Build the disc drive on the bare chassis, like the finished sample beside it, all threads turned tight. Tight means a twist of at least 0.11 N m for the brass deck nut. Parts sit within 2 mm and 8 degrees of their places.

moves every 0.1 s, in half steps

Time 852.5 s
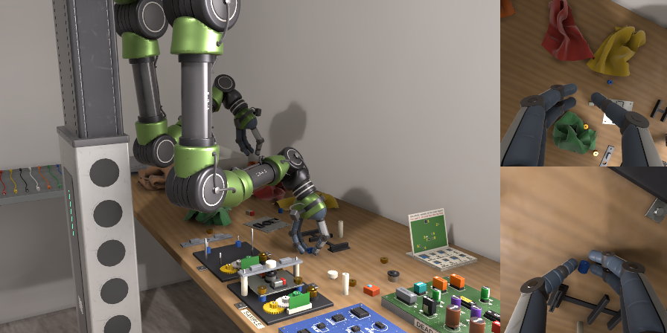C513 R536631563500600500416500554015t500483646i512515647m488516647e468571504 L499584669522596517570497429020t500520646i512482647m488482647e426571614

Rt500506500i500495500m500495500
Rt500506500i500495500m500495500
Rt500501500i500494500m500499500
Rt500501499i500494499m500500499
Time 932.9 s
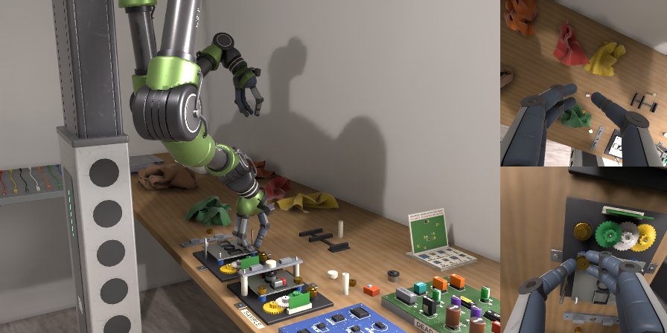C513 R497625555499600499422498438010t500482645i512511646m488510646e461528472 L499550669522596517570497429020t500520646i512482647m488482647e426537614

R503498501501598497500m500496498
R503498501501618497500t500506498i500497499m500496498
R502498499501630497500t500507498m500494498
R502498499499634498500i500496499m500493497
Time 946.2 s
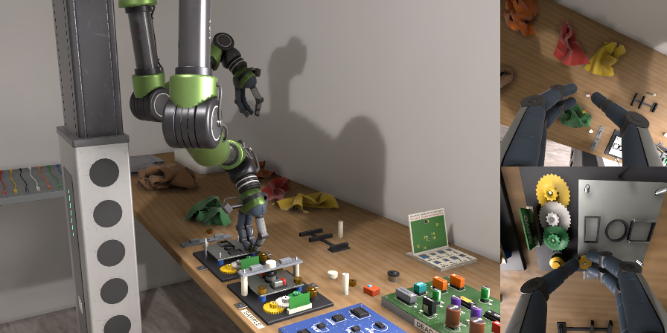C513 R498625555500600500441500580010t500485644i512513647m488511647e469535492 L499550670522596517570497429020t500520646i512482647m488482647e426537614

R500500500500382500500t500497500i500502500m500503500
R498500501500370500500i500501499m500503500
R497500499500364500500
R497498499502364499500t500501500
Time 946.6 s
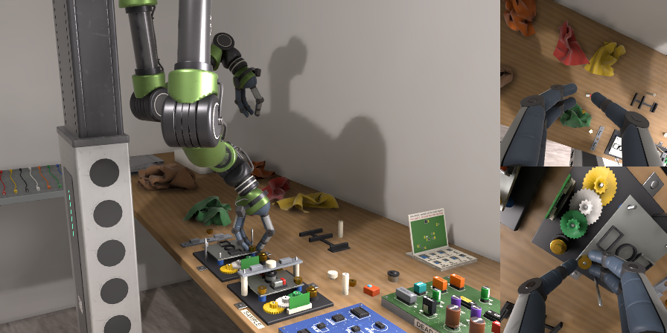C513 R498625555499600499403500524015t500482644i512516646m488513647e469533483 L499550669522596517570497429020t500520646i512482647m488482647e426537614

R497498499502362499500t500502500m500502500
R497498499502366499500
R497498499501384497500
R498498501504404499500
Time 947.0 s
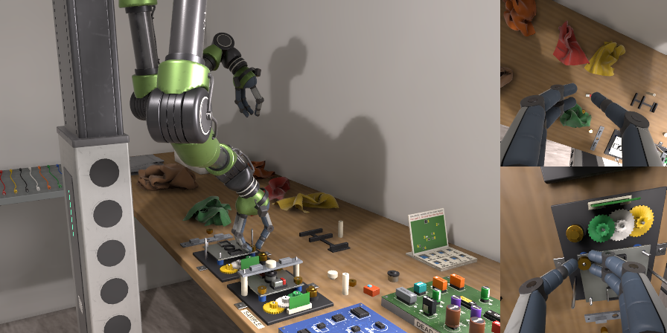C513 R498625555499600498412498452014t500483645i512515646m488515646e465529473 L499550669522596517570497429020t500520646i512482647m488482647e426537614

R498498501504420499500
R501498502504434499500t500498501i500497501m500495500
hold
R500498500504486499500i500496500m500495500
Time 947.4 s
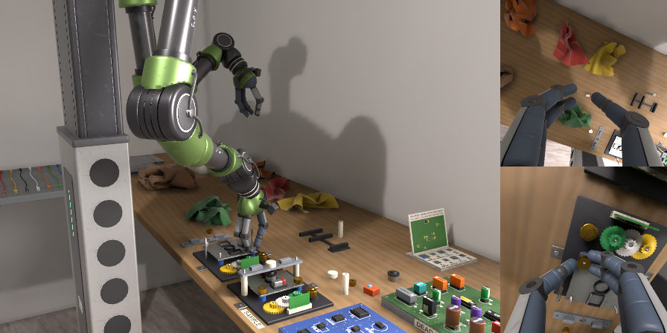C513 R497625555499600499438499422014t500482645i512514647m488513647e457528472 L499550669522596517570497429020t500520646i512482647m488482647e426537614

R500498500502520499500i500499500m500499500
R500500500500546500500t500505498i500496498m500496498
R500500500500564500500t500510496i500493497m500493496
R502500499500580500500m500493497
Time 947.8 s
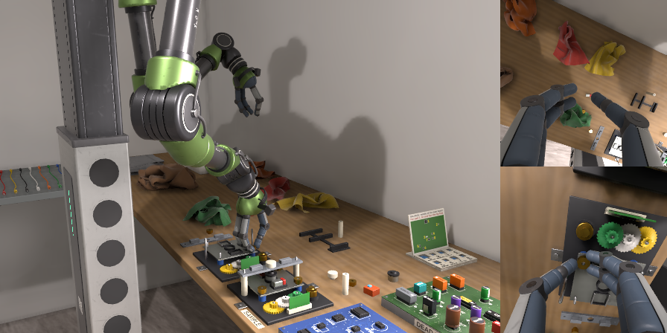C513 R497625555499600499424499435010t500483645i512512646m488510646e461528472 L499550669522596517570497429020t500520646i512482647m488482647e426537614

R502498499499600498500m500495498
R502498499499620498500t500507498
R502498499501630497500
R502498499501634497500
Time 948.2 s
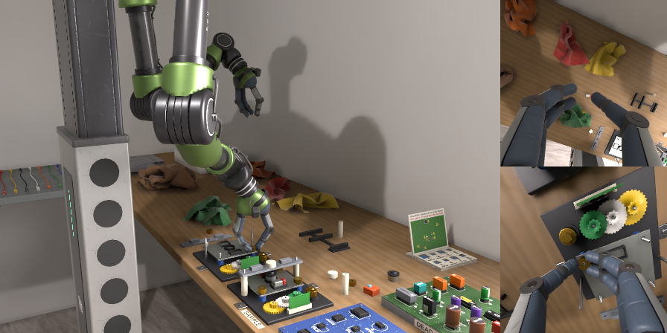C513 R498625555499600500400499491009t500485644i512511646m488511646e468531477 L499550669522596517570497429020t500520646i512482647m488482647e426537614

R501498497499636498500t500507498i500495498m500493498
R501498497497636499500t500508497i500493497m500492497
R501498497498636501500t500509497i500492497m500490497
R499498498498614501500t500505498i500495498m500494498
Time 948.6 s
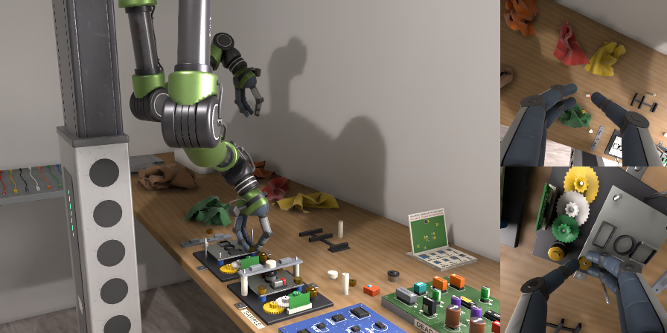C513 R498625555500600501422500563008t500486644i512511646m488511646e469535488 L499550669522596517570497429020t500520646i512482647m488482647e426537614

R499498498498572501500t500499500i500499500m500499500
R499498498498512501500t500498500i500501500m500502500
R500500500498446501500t500497500i500503500m500503500
R500500500500396500500
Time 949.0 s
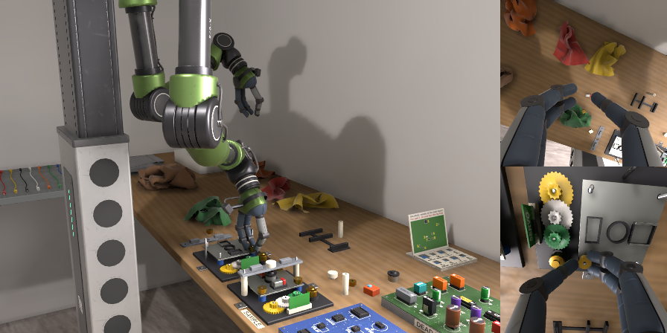C513 R498625555500600500435500576013t500484644i512514646m488513647e469535491 L499550670522596517570497429020t500520646i512482647m488482647e426537614

R500500500500370500500
R498498501500360500500t500501500
R498498501500356500500
R498498501502358499500i500499499
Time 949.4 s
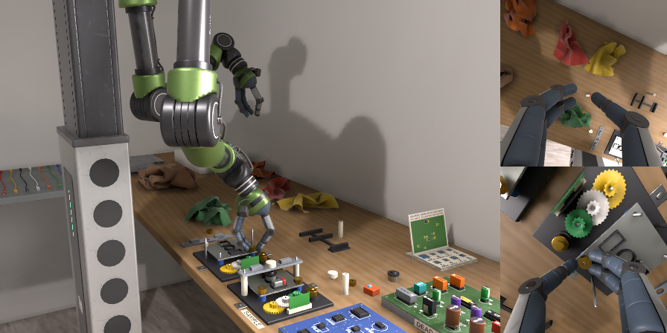C513 R498625555499600499401499511014t500483644i512516646m488514646e469532481 L499550669522596517570497429020t500520646i512482647m488482647e426537614

R497498499502364499500
R497498499504378499500t500501501i500497500m500496500
R498498501503418497500t500498501i500497501m500500501
R498498501503466497500i500497501m500501500
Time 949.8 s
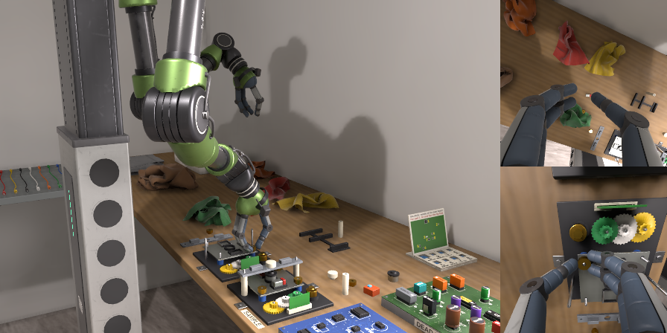C513 R498625555499600499416499445013t500483645i512514646m488513647e463529473 L499550669522596517570497429020t500520646i512482647m488482647e426537614

R500498500502528499500i500496501
R500500500503578501500i500495500
R502500499502616499500i500494500
R502500499502634499500t500504499i500497499m500496499
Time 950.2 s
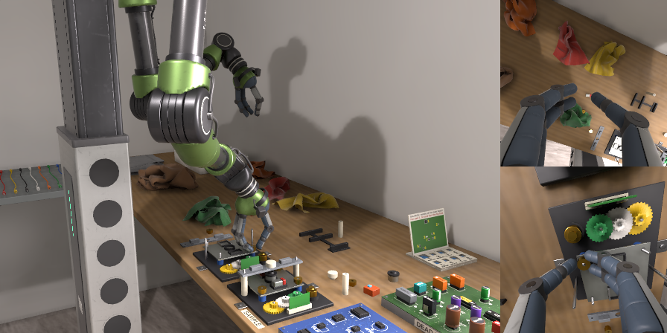C513 R498625555499600500404499472013t500481645i512509647m488515647e467530475 L499550669522596517570497429020t500520646i512482647m488482647e426537614

R503500501499642498500t500509497i500495497m500492498
R501498502499644498500t500513495i500493496m500489496
R501498502497646499500m500488496
R501498502498644501500i500492497m500488496
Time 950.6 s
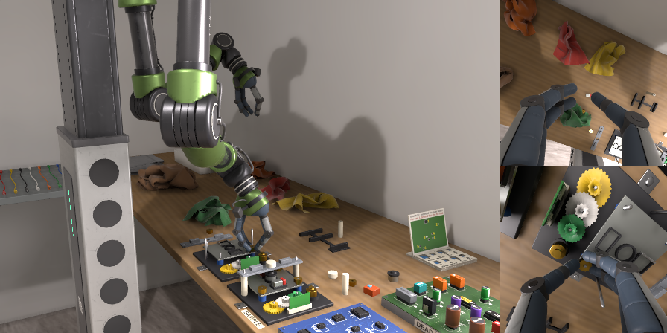C513 R497625554500600501413499550007t500486644i512507646m488514646e469534485 L499550669522596517570497429020t500520646i512482647m488482647e426537614

R503498503498610501500
R503498503497566499500
Ri500493497
hold
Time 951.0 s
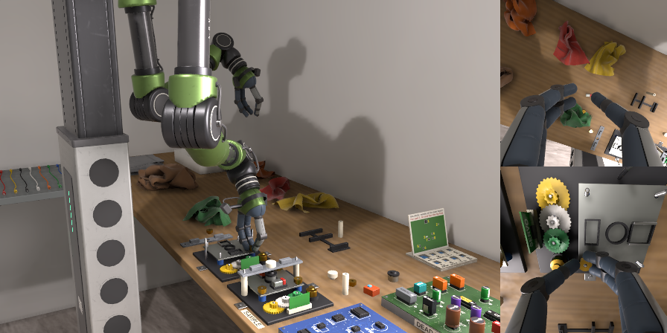C513 R497625554500600500446500584007t500486644i512508646m488514647e469536492 L499550670522596517570497429020t500520646i512482647m488482647e426537614

hold
hold
hold
R505498502500498500500t500505498i500496498m500493498
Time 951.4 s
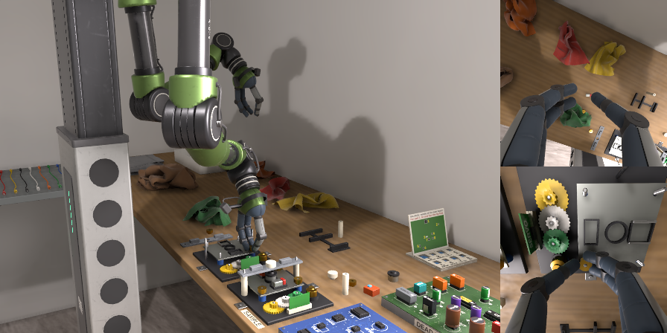C513 R497625554500600500447500585007t500486644i512508646m488514647e469536492 L499550669522596517570497429020t500520646i512482647m488482647e426537614

R505498502500488500500t500501500i500499500m500499500
R505498502502456499500t500499500i500501500m500501500
R503500503502422499500t500498500i500501500m500503500
R503500503502394499500t500497500i500501499m500503500
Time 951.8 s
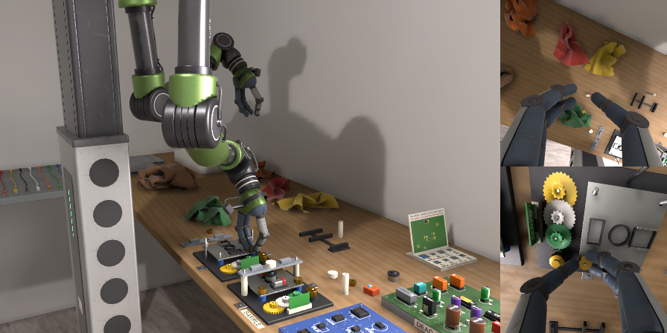C513 R498625555500600500431500573012t500485644i512512647m488515647e469535490 L499550670522596517570497429020t500520646i512482647m488482647e426537614

R501500502500382500500m500503500
R500500500499378498500
R500500500501376497500t500501500
R498500501502376499500t500502500i500496499
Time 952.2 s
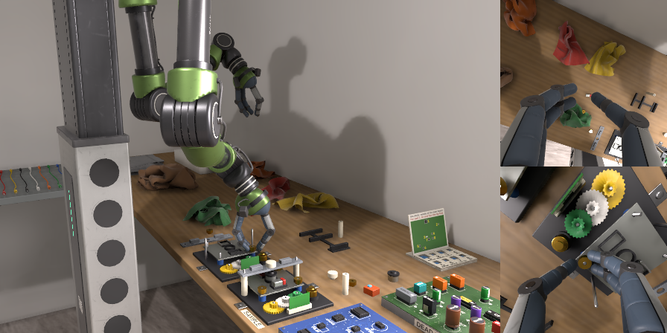C513 R498625555499600499401500514016t500482644i512514647m488518647e469532481 L499550669522596517570497429020t500520646i512482647m488482647e426537614

R498498501502376499500i500496499
R497498499501384497500i500496499
R497498499501392497500t500501499i500496498
R498498501504416499500t500498501i500499500m500495500
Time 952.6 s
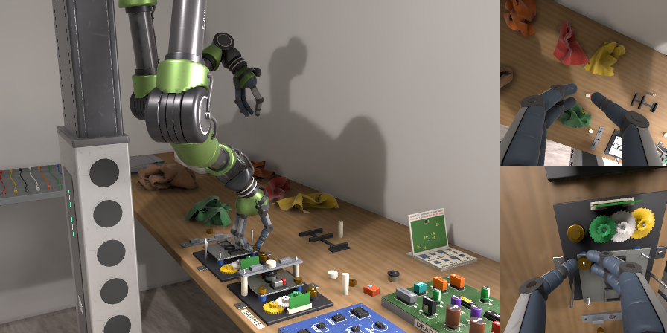C513 R497625555499600498414499449015t500483645i512512646m488518647e464529473 L499550669522596517570497429020t500520646i512482647m488482647e426537614

R501498502504452499500i500501500
R501498502504484499500t500498501m500495500
R500498500502500499500m500494500
R499500498500522500500m500495500
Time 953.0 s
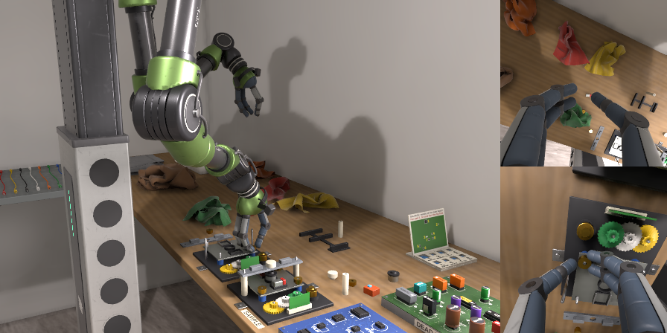C513 R497625555500600500426500433015t500481645i512514647m488513647e461528472 L499550669522596517570497429020t500520646i512482647m488482647e426537614

R499500498500552500500t500501500m500499500
R502500499500580500500t500510496i500493497m500493496
R503500501500596500500t500519492i500486494m500487493
R503498501499602498500t500520490i500485493m500484492
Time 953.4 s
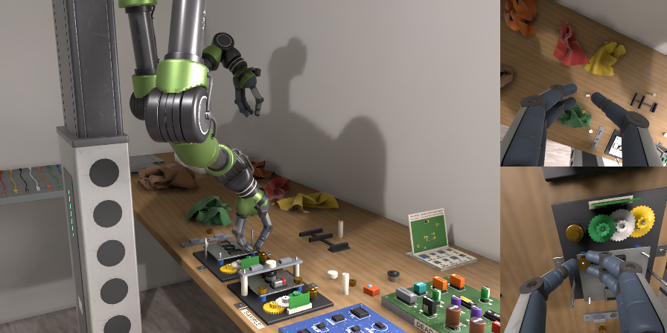C513 R498625555499600500407499464009t500485644i512511645m488511646e466530474 L499550669522596517570497429020t500520646i512482647m488482647e426537614

R502498499499604498500t500514494i500489496m500486494
R501498497499604498500t500515493i500487495m500485493
R501498497499602498500t500517492i500485494m500483492
R501498497498602501500t500519491i500483493m500481491
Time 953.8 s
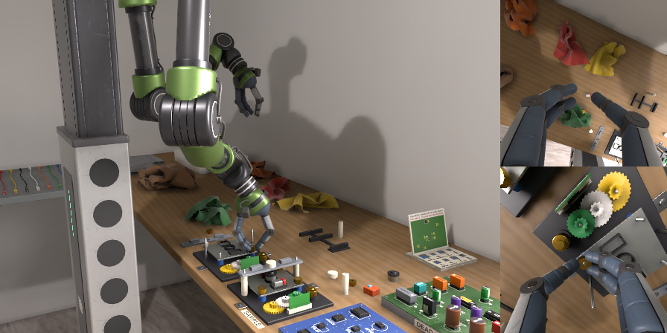C513 R498625555500600500402500522008t500486644i512511645m488511646e469533481 L499550669522596517570497429020t500520646i512482647m488482647e426537614

R501498497498602501500
R501498497498586501500
R499498498497556499500
Rt500520490m500482491
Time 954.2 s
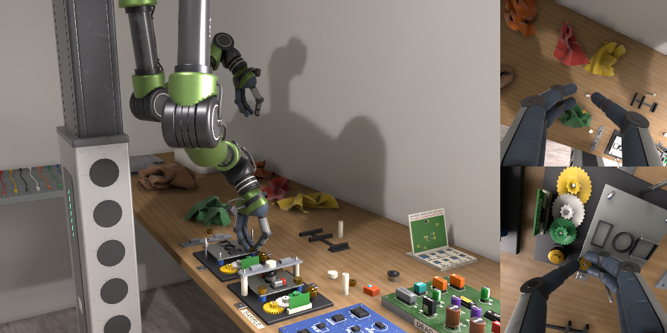C513 R498625555500600500424500565007t500486643i512509645m488511646e469535489 L499550670522596517570497429020t500520646i512482647m488482647e426537614

R502498499500510500500
R503498501
Rm500479491
R501498502502502499500
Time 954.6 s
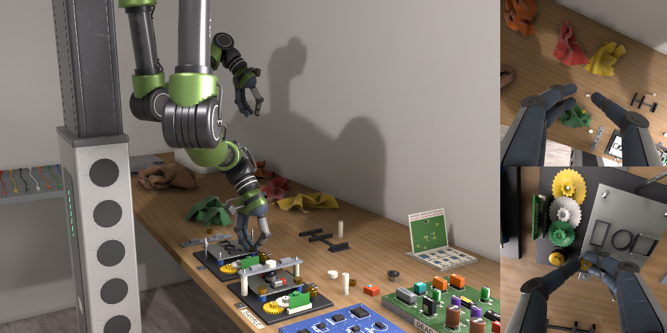C513 R498625554500600499427500568006t500487643i512509645m488513646e469535489 L499550669522596517570497429020t500520646i512482647m488482647e426537614

R501498502502512499500
R501500502500526500500
R503500501501536502500t500518492i500485492m500478489
R501502502501538502500t500516493m500476488
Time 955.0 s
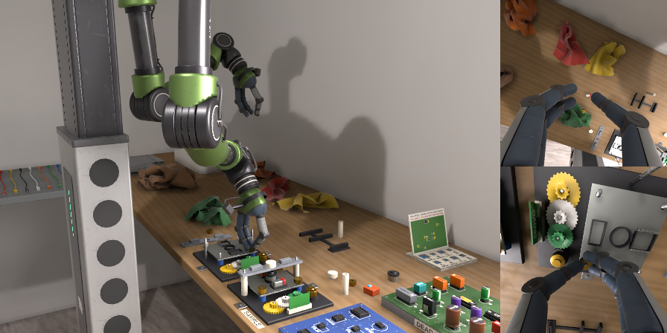C513 R497625554500600499436501576000t500493640i512507645m488514647e469535491 L499550669522596517570497429020t500520646i512482647m488482647e426537614

R503504503501528502500i500487493m500478489
R503504503503518501500t500513494i500489495m500477489
hold
R503506503502504499500t500510496i500493497m500483493
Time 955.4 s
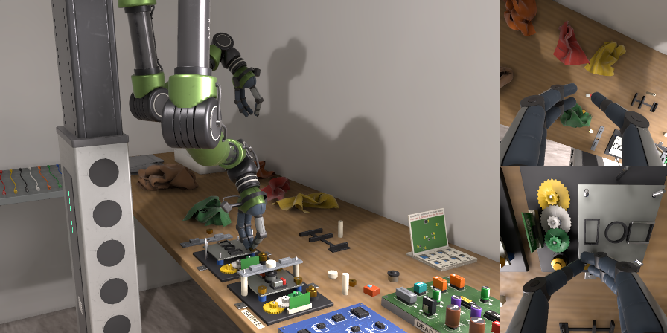C513 R497624554500600499446501584000t500493640i512504643m488513647e469536492 L499550669522596517570497429020t500520646i512482647m488482647e426537614

R505506502502500499500t500504499i500498499m500494498
R505506502502496499500t500499500i500501500m500501500
Rt500498500i500503500m500502500
Rt500496500i500504500m500502499
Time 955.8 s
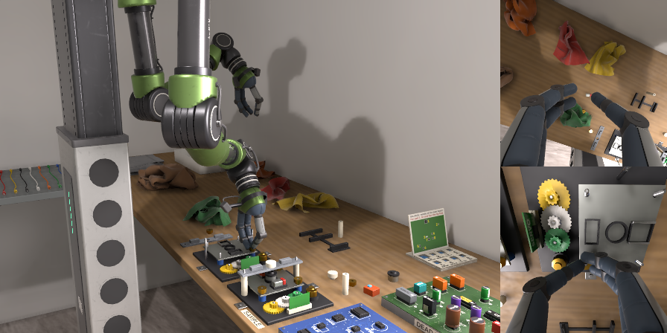C513 R497625554500600499445501584000t500493640i512505643m488516648e469536492 L499550669522596517570497429020t500520646i512482647m488482647e426537614

R503504503t500494501i500505501m500503499
Rt500488504i500513503m500505499
Rt500484506i500517504m500505499
Rt500487505i500520505
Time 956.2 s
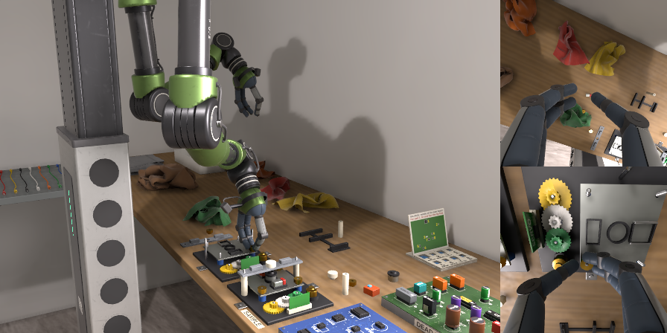C513 R497625554500600499445501584015t500482643i512508642m488520647e469536492 L499550669522596517570497429020t500520646i512482647m488482647e426537614

R502490506t500488502i500529505m500507500 L495500487504508499500t500503500i500496500m500496500
R504468505t500495500i500528504m500505500 L485500463507522495500
R514436497503508501500t500498500i500508501 L475500437516538492500t500503500
R532410488507522502500i500496500 L466500414526550483500
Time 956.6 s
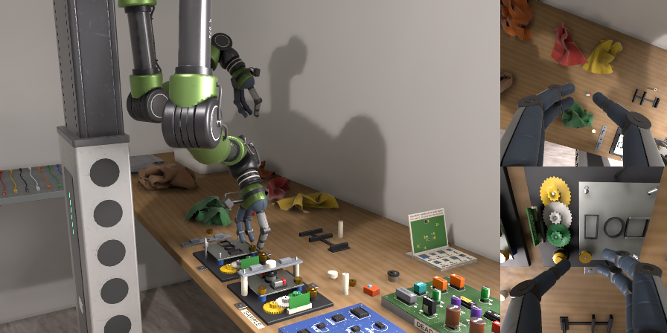C513 R499620555500600500446500584041t500472645i512535647m488526646e468535491 L498551665525595519563498422026t500522646i512479647m488479647e423538610

R552404479513536499500i500491499 L461506395531560486500
R568414475516548498500 L457520381528568495500
R580432473516554498500 L461550384524566508500
R586448473516560498500i500499500 L468588403517556517500
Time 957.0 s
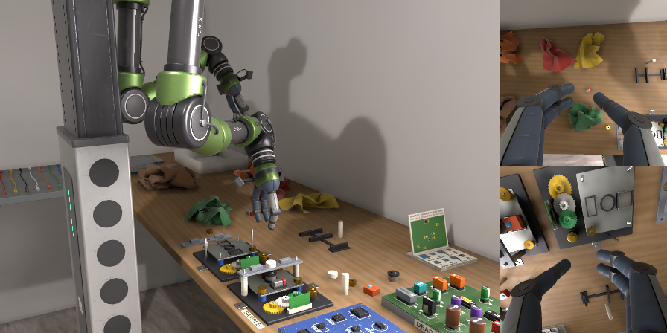C513 R509606552501600508467493594037t500472645i512527646m488526646e462534489 L492553647537590523532511406028t500523646i512478647m488478647e409536597

R589462469516564498500 L475620426511544522500
R590470467517568495500 L481638447503532525500
R590478462519572495500 L487644462498522529500
R589482454519578495500 L492640473495516530500
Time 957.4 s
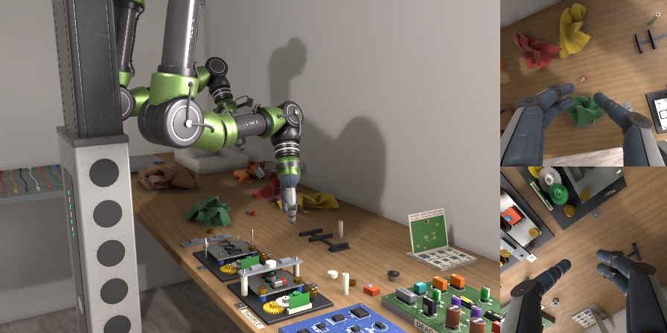C513 R524600547507598517505482598037t500472645i512527646m488526646e457535496 L489575636529594519509517402028t500523646i512478647m488478647e401534595

R586488447520584496500 L495632483493510531500
R581492438522590496500 L497624488490508530500
R570496432521592494500 L499616492490506530500
R559498425520596492500 L500612494491504527500
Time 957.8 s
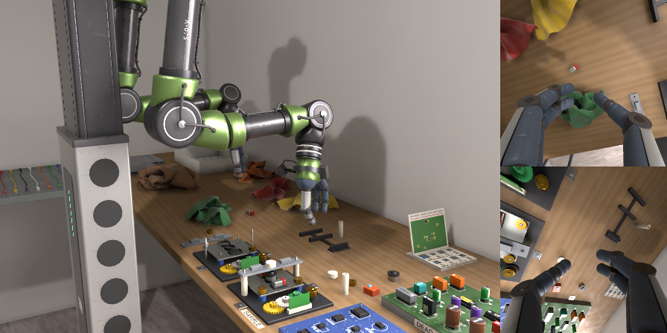C513 R538599538519595523550470581037t500472645i512527646m488526646e457536504 L488596634513598513501513401028t500523646i512478647m488478647e406536600

R543500418518596491500 L498608494494502522500
R530500413515598490500 L499606496494502517500
R518498409512598493500 L497594497496502512500
R508498406509598496500 L497574499
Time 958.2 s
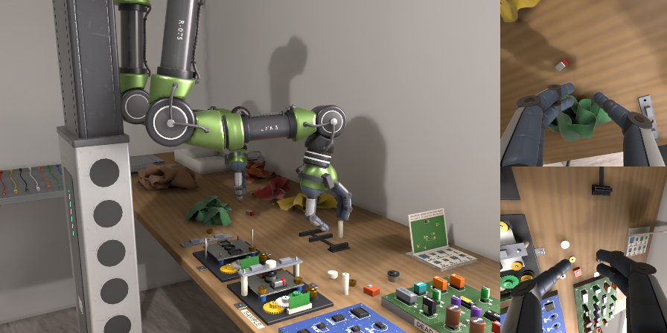C513 R545599524535592516583461540037t500472645i512527646m488526646e455536508 L488614633502600509498509400028t500523646i512478647m488478647e414537604

R501498411506590500500 L497550499499500503500
R495500422504578499500 L497528499
R494500442502558499500
hold
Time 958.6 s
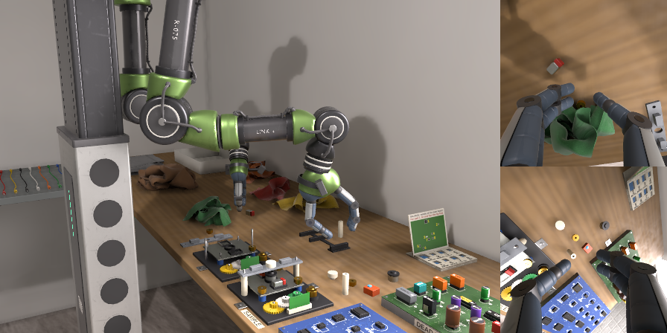C513 R545599511540592502592460497037t500472645i512527646m488526646e453535512 L488621633500600509498509400028t500523646i512478647m488478647e416537606

L500500500
hold
hold
hold
hold
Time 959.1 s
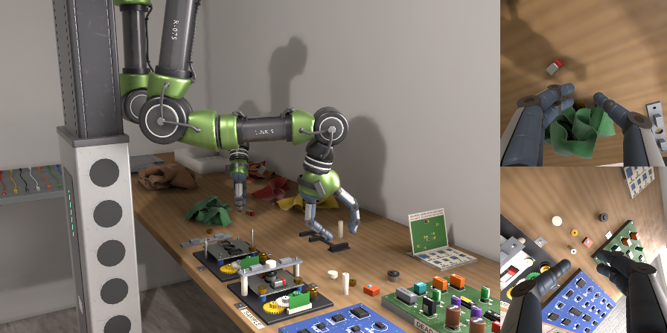C513 R545599509540592499591460492037t500472645i512527646m488526646e453535512 L488621633500600509498509400028t500523646i512478647m488478647e416537606

hold
hold
L496500501
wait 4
L495514498500506500500t500498500i500502500m500502500
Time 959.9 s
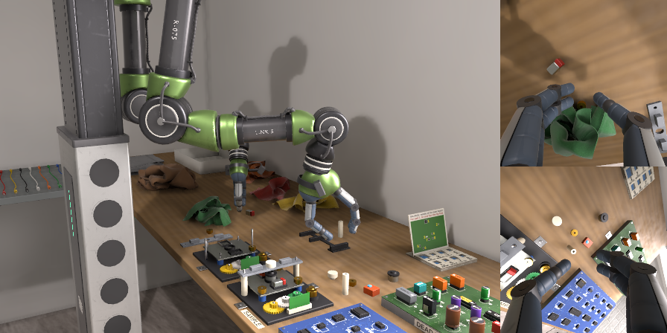C513 R545599509540592499591460492037t500472645i512527646m488526646e453535512 L488621633500600509498509400028t500523646i512478647m488478647e416537606

L492530497500514500500
L492542497500516500500
L492544497500512500500
L490536497500508500500
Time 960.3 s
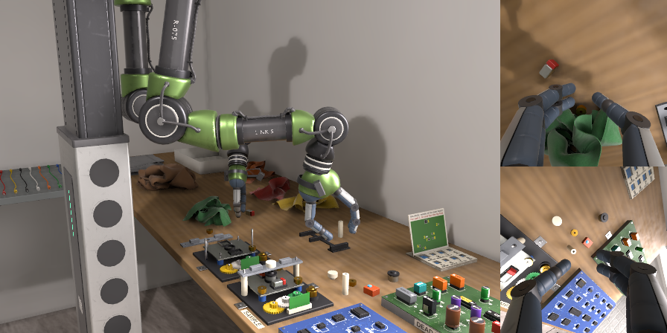C513 R545599509540592499591460492037t500472645i512527646m488526646e453535512 L487627633501600509491509401024t500521646i512480647m488480647e418538607

L487526499
L479516502
L471510503500500500500
L465504503
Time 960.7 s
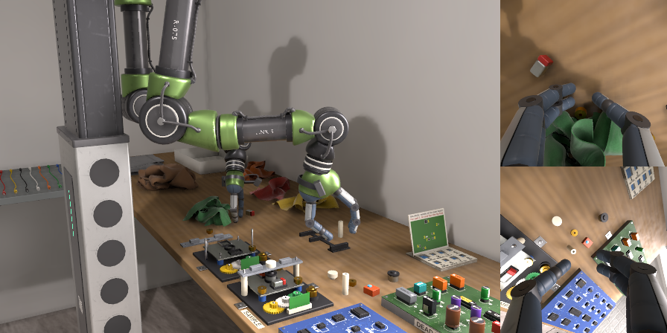C513 R545599509540592499591460492037t500472645i512527646m488526646e453535512 L484631633501600509489509401024t500521646i512480647m488480647e417538606

L462502502
L465502503
L469502504
L473502502
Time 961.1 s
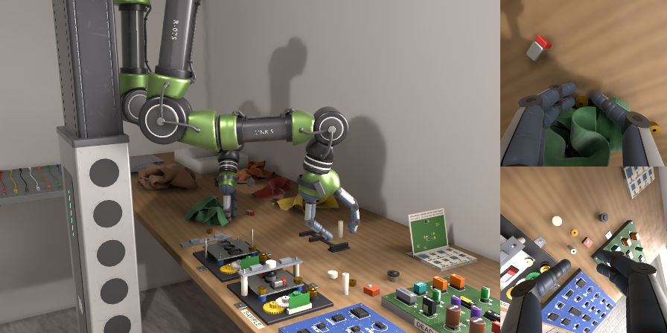C513 R545599509540592499591460492037t500472645i512527646m488526646e453535512 L479631634501600509489509401023t500521646i512480647m488480647e414537604

L479502502t500501500
hold
hold
hold
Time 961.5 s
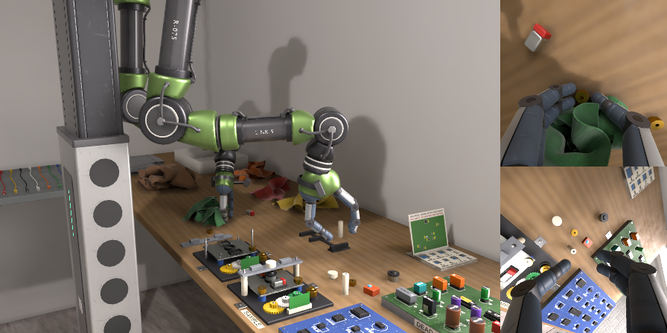C513 R545599509540592499591460492037t500472645i512527646m488526646e453535512 L476631634501600508489509401023t500520645i512480647m488480647e413537603

hold
L496502500t500502500
L495502498t500497500i500505499m500505499
Lt500496501i500506500m500506500
Lm500506500
Lt500496500i500505500m500505500
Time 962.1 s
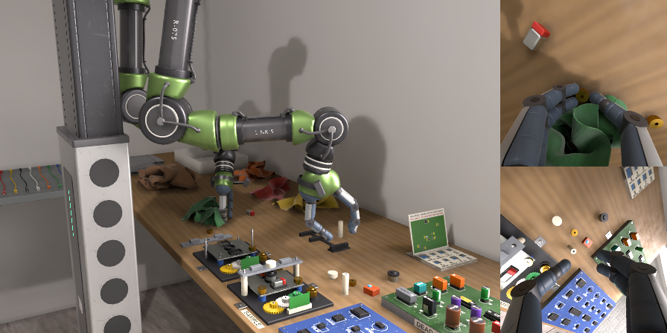C513 R545599509540592499591460492037t500472645i512527646m488526646e453535512 L476631634501600508489508401015t500517646i512485647m488485647e413537603

Lt500494500i500506500m500506500
Lt500494500i500506500m500506500
Lt500499499i500502499m500501499
Lt500494498i500505498m500505498
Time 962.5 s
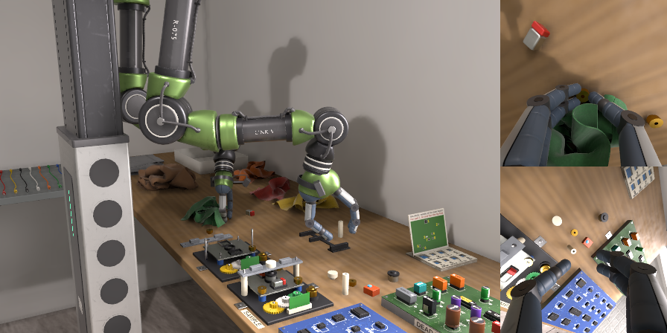C513 R545599509540592499591460492037t500472645i512527646m488526646e453535512 L476631634501600508489508401011t500516646i512488647m488488647e413537603

Lt500490496i500508497m500508497
Lt500488496i500510497m500509497
hold
hold
L501500502
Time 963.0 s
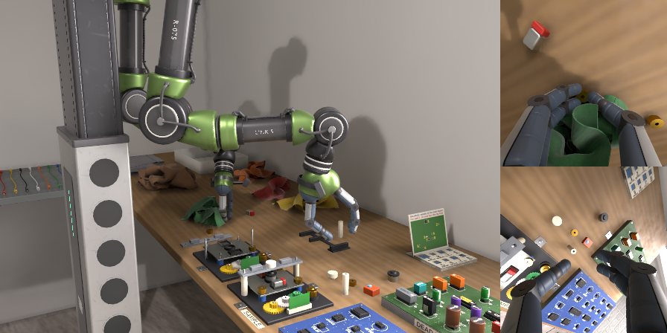C513 R545599509540592499591460492037t500472645i512527646m488526646e453535512 L476631634501600508489509401008t500514645i512488647m488489647e413537603

L504498500
L511498500
L520498496
L528498495
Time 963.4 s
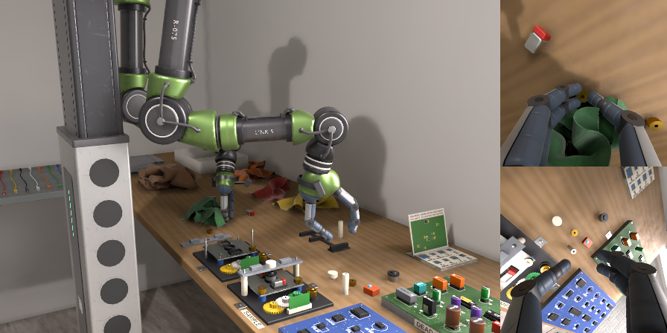C513 R545599509540592499591460492037t500472645i512527646m488526646e453535512 L477631634501600509489509401008t500514645i512488647m488489647e413537603

L536498494
L541498495
L541500495
L535500495
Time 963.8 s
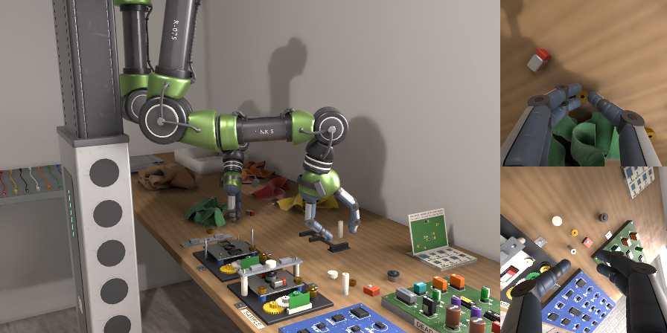C513 R545599509540592499591460492037t500472645i512527646m488526646e453535512 L484631633501600509489509401008t500514645i512488647m488489647e417538606

L525500497t500492497i500507497m500506497
L514500499t500497499i500502499m500502499
L506500500t500501500i500499500m500499500
Lt500502500i500498500m500498500
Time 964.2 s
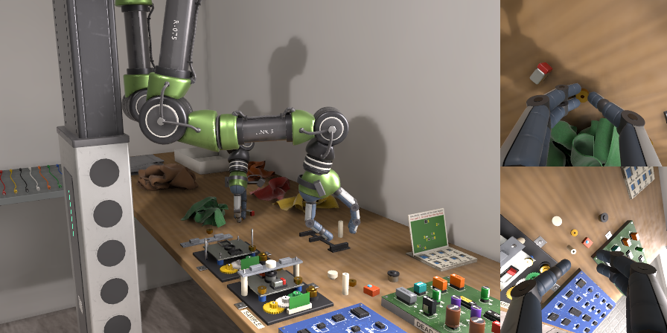C513 R545599509540592499591460492037t500472645i512527646m488526646e453535512 L487631633501600509489509401010t500515646i512487648m488488647e420538608

Lt500503500i500497500m500497500
Lt500504500i500496500m500496500
Lt500506500i500494499m500494500
Lt500506500i500496499
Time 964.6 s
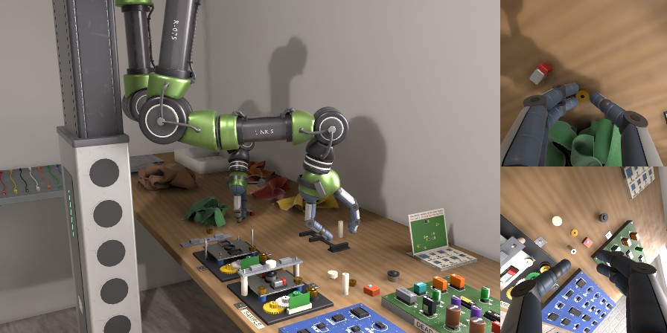C513 R545599509540592499591460492037t500472645i512527646m488526646e453535512 L487631633501600509489509401018t500518645i512483647m488484647e420538608

Lt500506500i500498499m500497500
hold
hold
hold
L499502496t500498500i500504500m500505499
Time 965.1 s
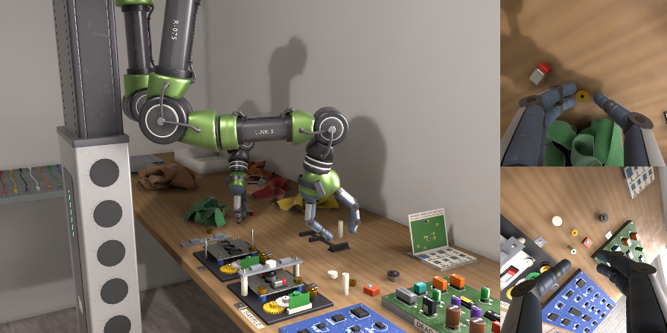C513 R545599509540592499591460492037t500472645i512527646m488526646e453535512 L487631633501600509489509401025t500523645i512481646m488481647e420538608

Lt500497500i500505500m500506499
Lt500496501m500506500
Lt500496501i500505500m500505500
Lt500496500i500505500m500505500
